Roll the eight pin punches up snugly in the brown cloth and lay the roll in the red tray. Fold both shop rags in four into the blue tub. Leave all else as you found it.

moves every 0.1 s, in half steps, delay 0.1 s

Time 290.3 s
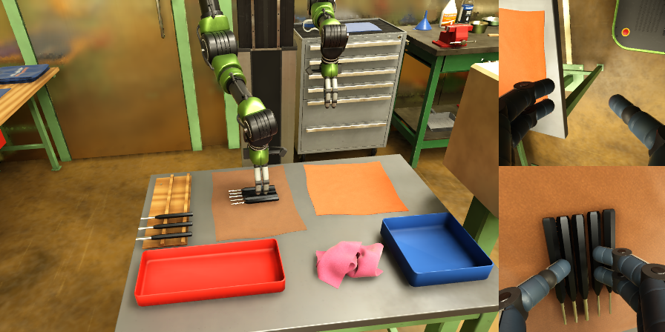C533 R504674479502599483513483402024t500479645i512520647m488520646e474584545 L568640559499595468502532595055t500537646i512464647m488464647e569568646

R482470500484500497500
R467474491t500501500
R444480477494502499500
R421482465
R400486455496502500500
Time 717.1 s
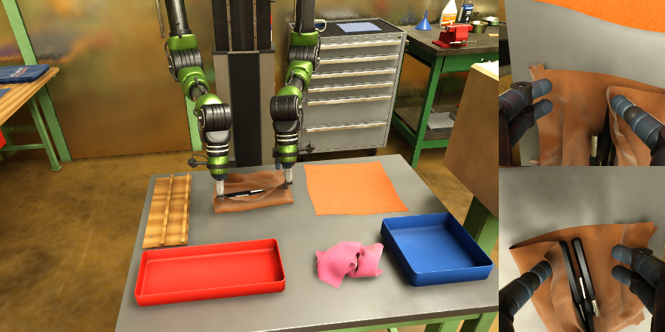C533 R474668473496594534494466594060t500461646i512538647m488538646e445597551 L523670489496594533512534407059t500539645i512462647m488463646e545601570

R496500522 L496498520
R496500522 L496500520
R496500522 L496498520
R496502524 L496500520
R496504526 L498500522
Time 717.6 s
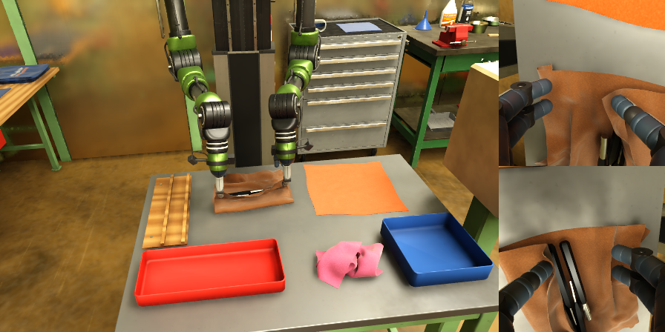C533 R474668477496594534494466594060t500461646i512538647m488538646e444599555 L522670492496594533512534407059t500539645i512462647m488463646e546602573

R496504524 L498504524
R496504524 L498504524
R498504522 L498504520
R500504518 L497502516
L497502512
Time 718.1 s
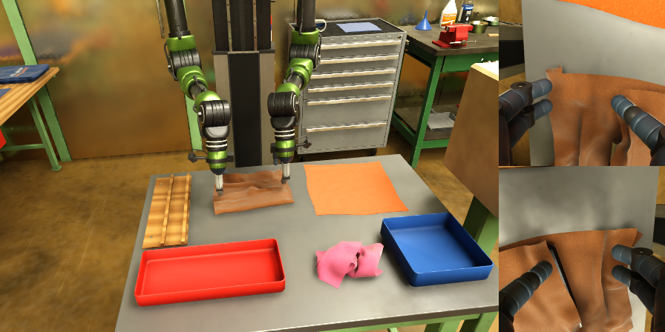C533 R473669482496594534494466594060t500461646i512538647m488538646e443600559 L522670496496594533512534407059t500539645i512462647m488463646e547602576

hold
hold
hold
R499494508494502501500t500501500i500499500m500499500 L499494506496500500500
R499488516488506501500t500505499i500496499m500496500 L497488510490500499500t500495500i500504500m500504500
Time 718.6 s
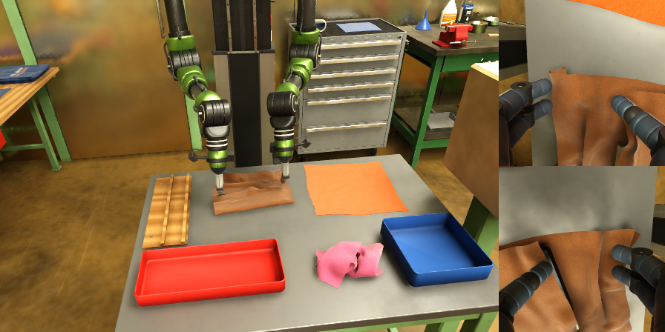C533 R473669483496594534494466594060t500461646i512538647m488538646e442600560 L521671498496594534512534407059t500539645i512462647m488463646e547602577

R499480530484508501500t500503500i500498500m500497500 L494480519486500499500t500497500i500503500m500503500
R499474540484508499500t500507499i500494499m500495499 L492476525484500497500t500494499i500505499m500505499
R500476546484508499500t500501500i500498500m500498500 L488478529484500497500t500485497i500512498m500512498
R502480548484508499500t500506499i500495500m500495500 L489482531484500497500t500496500i500505500m500505500
R502490548482512500500t500500501i500499501m500499501 L486490529482500498500t500499501
